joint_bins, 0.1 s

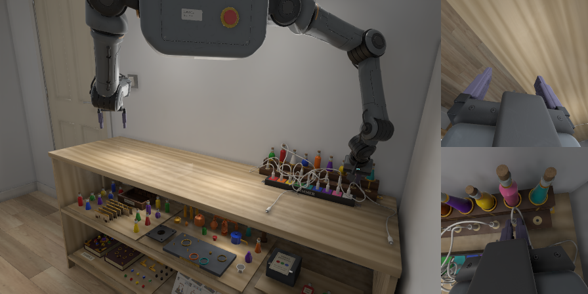R joints 8 78 -121 85 52 -30 124, 58 -643 70, 45 -37 -81, -64 -76 0, 10. L joints 26 10 -7 74 54 -105 -51, 544 347 206, 0 0 -100, 0 -100 0, 94. Torso joints 786. Base. Camera -800 120 479, 94 -22 -28, -21 -98 3

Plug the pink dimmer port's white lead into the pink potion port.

127 125 128 125 128 128 130 0 128 128 128 128 128 128 128 255 128 128 128 128
